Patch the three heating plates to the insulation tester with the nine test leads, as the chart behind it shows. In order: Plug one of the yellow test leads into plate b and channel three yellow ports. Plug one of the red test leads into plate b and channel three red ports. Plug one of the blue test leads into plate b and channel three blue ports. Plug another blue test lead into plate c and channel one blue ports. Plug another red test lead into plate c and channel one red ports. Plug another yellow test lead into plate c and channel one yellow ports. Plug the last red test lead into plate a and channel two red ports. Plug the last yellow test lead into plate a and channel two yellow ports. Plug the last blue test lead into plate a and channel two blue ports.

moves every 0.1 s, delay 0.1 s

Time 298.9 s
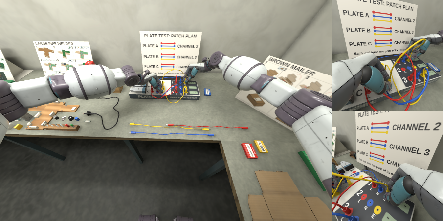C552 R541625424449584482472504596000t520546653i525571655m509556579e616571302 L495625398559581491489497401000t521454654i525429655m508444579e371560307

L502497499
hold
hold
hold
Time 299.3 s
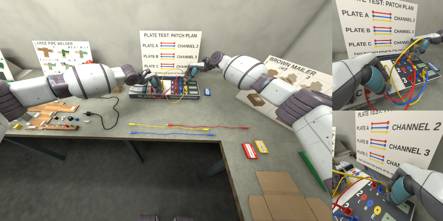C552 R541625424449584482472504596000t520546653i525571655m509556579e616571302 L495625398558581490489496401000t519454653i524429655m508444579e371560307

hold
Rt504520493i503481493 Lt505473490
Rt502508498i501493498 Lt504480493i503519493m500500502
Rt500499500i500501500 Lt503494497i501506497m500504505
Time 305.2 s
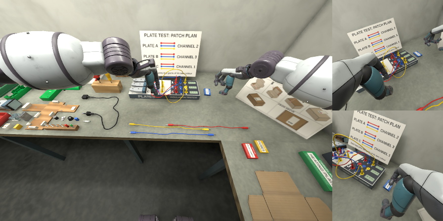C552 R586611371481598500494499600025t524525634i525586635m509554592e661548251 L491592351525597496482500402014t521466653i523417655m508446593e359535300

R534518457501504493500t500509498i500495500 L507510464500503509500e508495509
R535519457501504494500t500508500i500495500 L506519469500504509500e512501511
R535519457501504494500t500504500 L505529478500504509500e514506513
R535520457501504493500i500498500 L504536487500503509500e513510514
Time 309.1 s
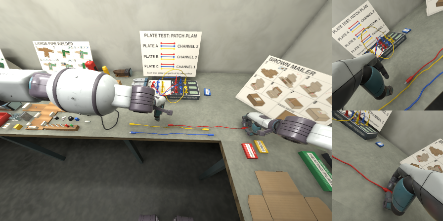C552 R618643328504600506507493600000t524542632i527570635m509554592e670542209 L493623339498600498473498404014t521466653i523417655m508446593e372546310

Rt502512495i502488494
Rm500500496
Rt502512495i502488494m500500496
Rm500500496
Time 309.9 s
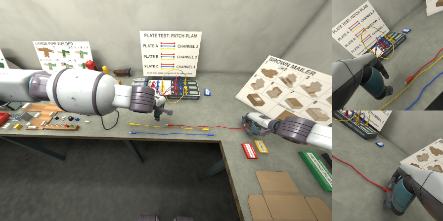C552 R618643328504600506507493600000t524544632i527568635m509554582e670542209 L493623339498600498473498404014t521466653i523417655m508446593e372546310

R497470501 L500501500
R488458503m500501498 L500501500
R476455504 L500502500
R468456507 L500502500
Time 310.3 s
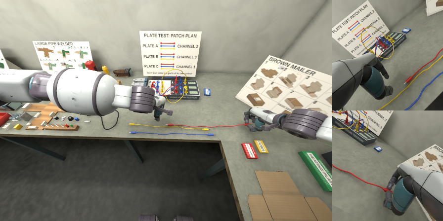C552 R614628329504600507507493600000t524544632i527568635m509555579e670539207 L493624340498600498473498404014t521466653i523417655m508446593e372546311

R464457508 L500502500
R463457509
R462457508 L500501500
R462457508e498501531 L500502500
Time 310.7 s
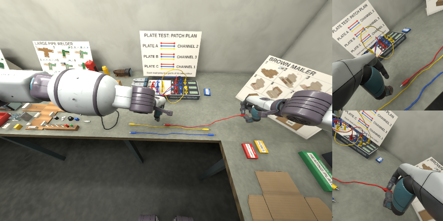C552 R599611332504600507507493600000t524544632i527568635m509555579e670541215 L493624339498600498473497404014t521466653i523417655m508446593e372546310

R463458508
R461456508 L500502500
R460455508
R462458508 L499502500
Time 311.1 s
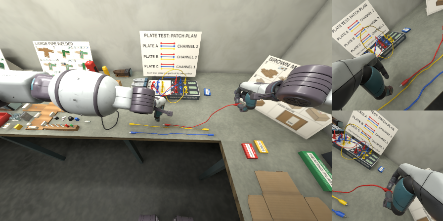C552 R584594336504600507507493599000t524544632i527568635m509555579e668541229 L493625339498600498473497404014t521466653i523417655m508446593e372547311

R463457509500499500500
R463458508 L500501499
R463458508e483489548 L500501499
R463458508e480485549 L500502500
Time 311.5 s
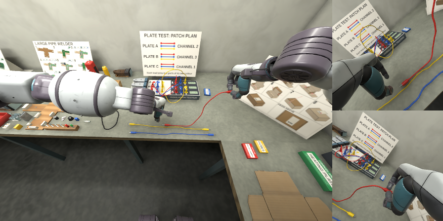C552 R569577339504600507506493600000t524544632i527568635m509555579e663539247 L492626339498600498473497404014t521466653i523417655m508446593e372547310

R463458508e479484548
R464464506e478486545 L500502500
R467468505500500499500 L500502499
R471473503
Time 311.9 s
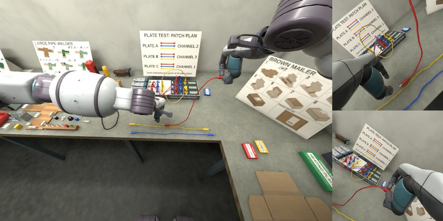C552 R555561342504600507506493600000t524544632i527568635m509555579e655533266 L493626339498600498473498404014t521466653i523417655m508446593e372547310

R474479502 L500502499
R479482501
R483484501
R488486500 L500501500
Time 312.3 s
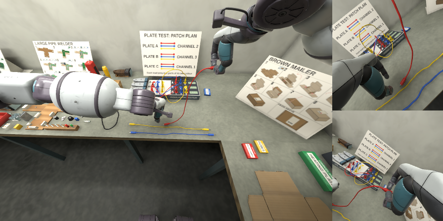C552 R545553343504600507506493600000t524544632i527568635m509555579e649529276 L493626339498600498473498404014t521466653i523417655m508446593e372548310

R491488500
hold
R498497500
R500500500e501498499
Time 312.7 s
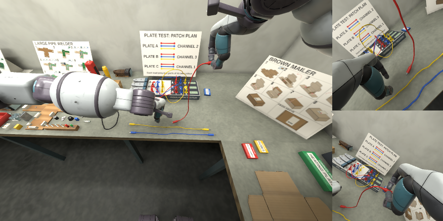C552 R543550343504600507506493600000t524544632i527568635m509555579e647527279 L492627339498600498473498404014t521466653i523417655m508446593e372548310

Re502497498
hold
hold
hold
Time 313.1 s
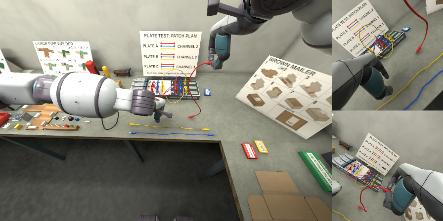C552 R543551343504600507506493600000t524544632i527568635m509555579e647527278 L492627339498600498473498404014t521466653i523417655m508446593e372548310

hold
hold
hold
hold
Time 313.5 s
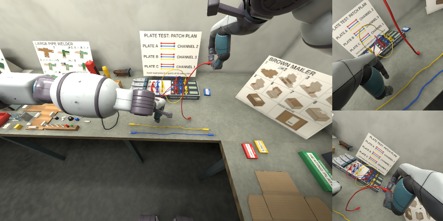C552 R543551343504600507506493600000t524544632i527568635m509555579e647527278 L492627339498600498473498404014t521466653i523417655m508446593e372548310

hold
hold
R513503504 L513500505
R527505507 L526500510e524500519
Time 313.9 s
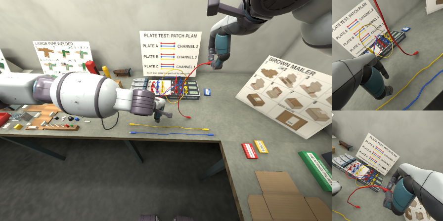C552 R545551343505600507506493600000t524544632i527568635m509555579e648527277 L494627340499600498473498404014t521466653i523417655m508446593e374548311

R541505510 L540500514e538501527
R546503510 L546499517e543501528
R546501510 L548499517e546503527
R545501510 L546499517e545503524
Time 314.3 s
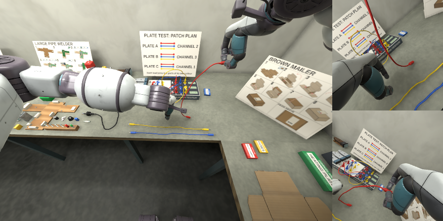C552 R564552347505600507506493600000t524544632i527568635m509555579e656530263 L513627346498600497473497404014t521466653i523417655m508446593e390549322

R544501510 L544499516e544503521
R544500510 L542499516e541502518
R540500509 L536499513
R532500508 L527499510
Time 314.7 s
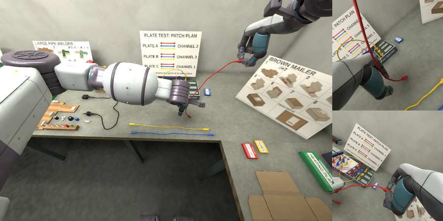C552 R579552350505600507506493600000t524544632i527568635m509555579e662532250 L528626351498600497473497404014t521466653i523417655m508446593e407549329

R518501504 L514499505
hold
R499500500500500500500 L499500500
hold
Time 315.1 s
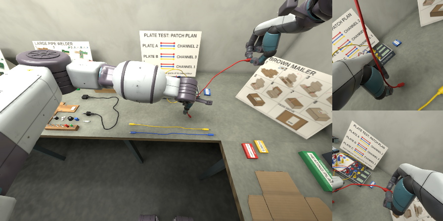C552 R584552351504600507506493600000t524544632i527568635m509555579e663533247 L532626352498600498473497404014t521466653i523417655m508446593e411550330

hold
hold
R508506499 L504500500
R516511498 L508500499
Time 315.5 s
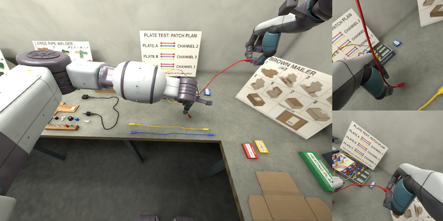C552 R585553351504600507506493600000t524544632i527568635m509555579e664533246 L532626352498600498473497404014t521466653i523417655m508446593e411550330

R527511498 L513501498
R534505497 L515500497e514499504
R537502497 L514500498e513498504
R536501497 L511499499
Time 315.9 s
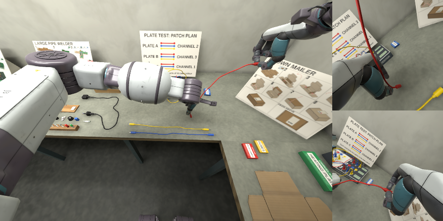C552 R597556350504600507506493600000t524544632i528568635m509555579e666534236 L537626351498600498473498404014t521466653i523417655m508446593e416550331

R531502498 L509501498
R524501498 L508500499
R514500499
L502500500
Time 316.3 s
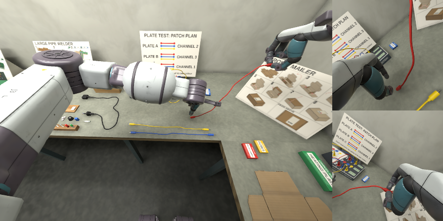C552 R607557349504600507506493600000t524544632i528568635m509555579e668535228 L540626351498600498473497404014t521466653i523417655m508446593e419551332

hold
hold
hold
hold
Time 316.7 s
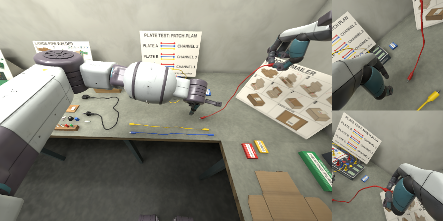C552 R607556349505600507506493600000t524544632i528568635m509555579e668535228 L540626351498600498473497404014t521466653i523417655m508446593e419551332

hold
hold
Rt502511496i502488492m500501499
hold
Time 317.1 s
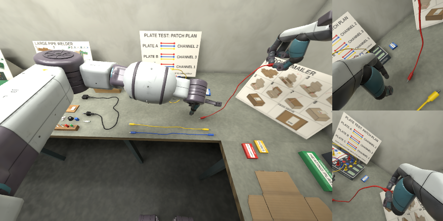C552 R607556349505600507506493600000t524544632i527568635m509555579e668535228 L540626351498600498473497404014t521466653i523417655m508446593e419551332

hold
R500495500 L504500498
R500489500 L507500496
R500485500 L509500494
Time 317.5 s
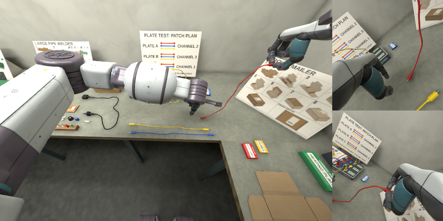C552 R607554349505600507506493600000t524544632i527568635m509556578e668534228 L542626350498600498473497404014t521466653i523417655m508446593e421551332

R500487500 L508500495
R500491500 L505500497
hold
hold
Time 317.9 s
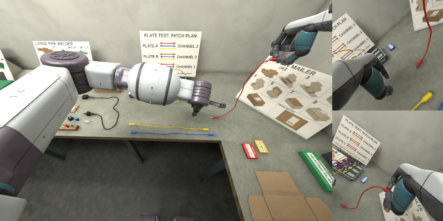C552 R607551349504600507506493600000t524544632i527568635m509556578e668534230 L544626348498600498473497404014t521466653i523417655m508446593e423552332

hold
hold
hold
hold
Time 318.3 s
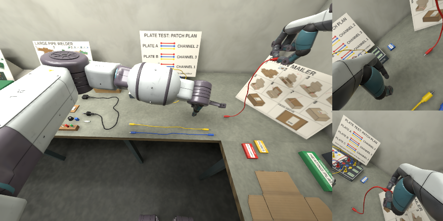C552 R607551349505600507506493600000t524544632i527568635m509556578e668534230 L544626348498600498473497404014t521466653i523417655m508446593e423552332

hold
hold
hold
hold
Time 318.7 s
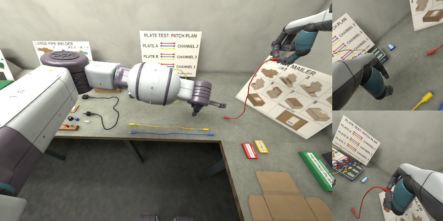C552 R607551349505600507506493600000t524544632i527568635m509556578e668534230 L544626348498600498473497404014t521466653i523417655m508446593e423552332

hold
R500483500e500494504
R500464500e498489510
R500448501e495488516
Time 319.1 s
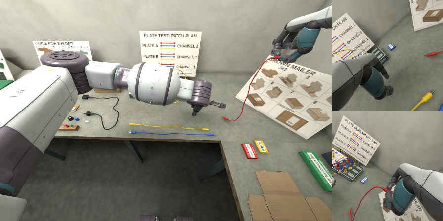C552 R607544349504600507506493600000t524544632i527568635m509556578e667532231 L544626349498600498473497404014t521466653i523417655m508446593e422552332

R499444501e493485521
R498441501
R495440501
R486444501
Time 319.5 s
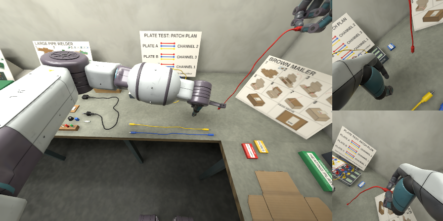C552 R607521349504600507506493600000t524544632i527568635m509556578e665526240 L544626349498600498473497404014t521466653i523417655m508446593e423552332

R476449501
R462459502e481476539
R451471503e480477538
R443484503e478479538
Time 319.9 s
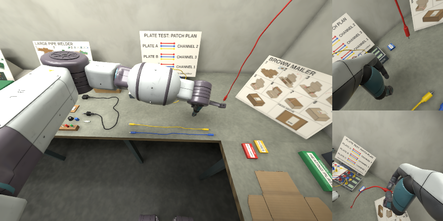C552 R593504350504600507506493600000t524544632i527568635m509556578e658517255 L544626348498600498473497404014t521466653i523417655m508446593e423552332

R441494502e477483537
R441500502e477486535
R441502502e474486536
R441502502e472486536
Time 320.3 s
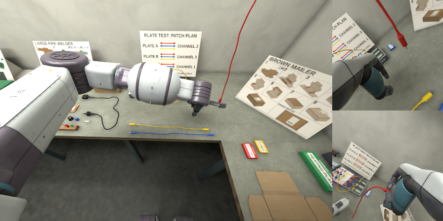C552 R569503351504600507506493600000t524544632i528568635m509556578e649511270 L544626348498600498473497404014t521466653i523417655m508446593e423552332

R440502502e469485536
R440503502e467485535
R440503502e466477529 L497500500
R441501502e466472524 L484495502e484493497
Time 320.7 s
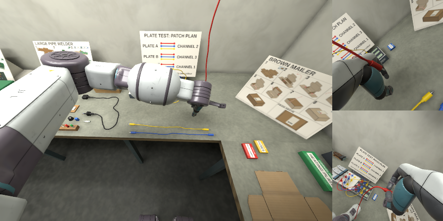C552 R545504353504600506506493600000t524544632i528568635m509556578e637504284 L544626348498600498473497404014t521466653i523417655m508446593e422552332

R441501502e463475525 L469490503e468488494
R440501502e459481528 L454484505e454487488
R439502502e456485529 L447484504e447487484
R440502503e457477522 L444483506e444485480
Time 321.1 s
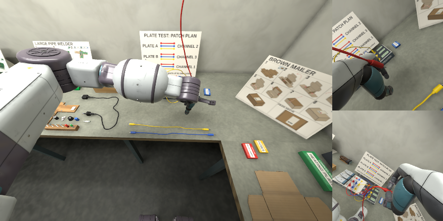C552 R521504354504600506506494600000t524544632i528568635m509556578e621495295 L528621351498600498473498404014t521466653i523417655m508446593e406547329

R441503502e456471516 L445483506e446484478
R442501502501500500500e454474515 L446482505e447485474
R441501501e451483519 L445482505e448486472
R440501502e449488519 L445482506e449486468
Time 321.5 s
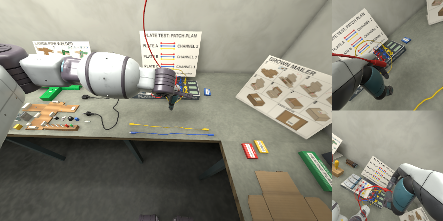C552 R497505356505600506506493600000t524544632i528568635m509556578e602485303 L506614353499600498473498404014t521466653i523417655m508446593e384541319

R440502503e448490517 L444484506e451487465
R441503503e447491515 L445483506e453488463
R441502502e446492513 L445483505e455489461
R441502501e445493510 L445482505e458490459
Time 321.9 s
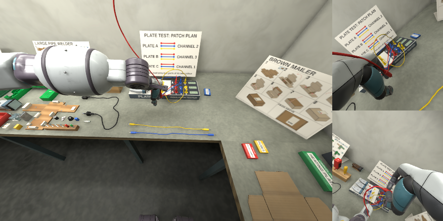C552 R473506357505600506506494600000t524544632i528568635m509556578e581481310 L484608356498600498473498404014t521466653i523417655m508446593e365537305

R445507501e449496508 L445482505e460491458
R466525501 L445483505e463492457
R490543501 L445483506e466493456
R509556501 L445488506e470496456
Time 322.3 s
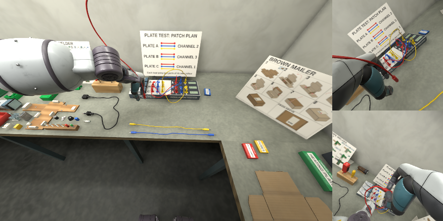C552 R459515358505600506506493600000t524544632i528568635m509556578e569483314 L462600359499600498473498404014t521466653i523417655m508446593e350533288

R517558500 L446492507e473499457
R519557500 L445502506e474503457
R520556500 L443511505e478507459
R527545503 L443516505e481508461
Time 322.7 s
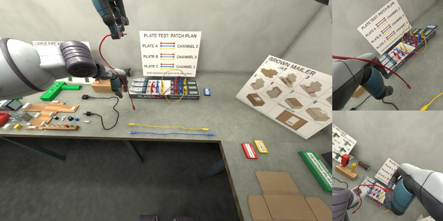C552 R465538358504600507506493600000t524544632i528568635m509556578e576495317 L439600362498600498473498404014t521466653i523417655m508446593e338534271

R536533505 L447519505e486505467
R544524507 L460531503
R545515508 L477537503
R542509507 L499541502
